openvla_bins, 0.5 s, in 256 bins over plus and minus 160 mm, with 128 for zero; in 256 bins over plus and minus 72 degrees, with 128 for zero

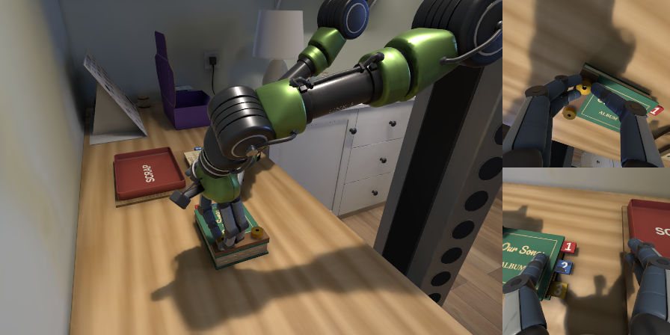R -104 47 693, -70 70 -14, -59 -47 66, 120, tips 0 -69 145, 12 68 147, -12 68 147. L -52 124 533, 5 90 42, -69 -28 67, 12, tips 0 15 144, 12 -15 145, -12 -14 145. Base. Camera 423, 2 -88 -47

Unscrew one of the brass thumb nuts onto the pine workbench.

128 128 128 128 128 128 235 128 128 128 128 128 128 128 128 128 127 128 127 129 93 110 0 128 128 128 128 128 128 128 128 128 128 128 128
